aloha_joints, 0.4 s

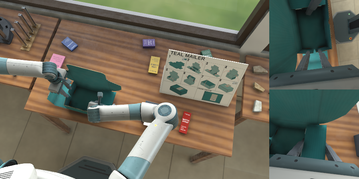R joints 83 24 -108 124 44 -82 111, 551 -48 51, 49 4 -87, -2 -100 -6, 78. L joints 103 38 -121 111 95 -61 -22, 556 183 88, -1 -9 -100, -100 1 1, 40. Torso joints 686. Base. Camera 174 -322 1368, 36 10 -93, 25 -97 0
[1.797, 0.663, -2.103, 1.932, 1.651, -1.064, -0.383, 0.31, 1.455, 0.415, -1.889, 2.169, 0.760, -1.436, 1.939, 0.61, 0.686, 0.000, 0.000, 0.000]

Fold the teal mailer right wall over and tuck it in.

[1.784, 0.657, -2.110, 1.925, 1.646, -1.060, -0.382, 0.32, 1.470, 0.542, -1.747, 2.119, 1.056, -1.180, 1.734, 0.83, 0.685, 0.000, 0.000, -0.001]
